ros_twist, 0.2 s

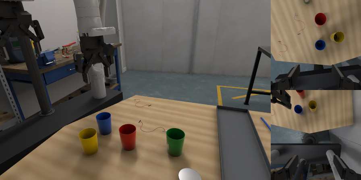R 300 -160 1161, 0 0 -100, 0 -100 0, 85. L 462 -14 1061, 0 0 -100, -14 -99 0, 79. Camera 887 -383 1241, -53 74 -40, 83 56 -5

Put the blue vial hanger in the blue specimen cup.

right_twist: {linear: {x: 0.000, y: 0.000, z: 0.000}, angular: {x: 0.00, y: 0.00, z: 0.00}}
right_gripper: {position: 0.085}
left_twist: {linear: {x: -0.023, y: 0.020, z: 0.040}, angular: {x: 0.00, y: 0.00, z: 0.00}}
left_gripper: {position: 0.085}
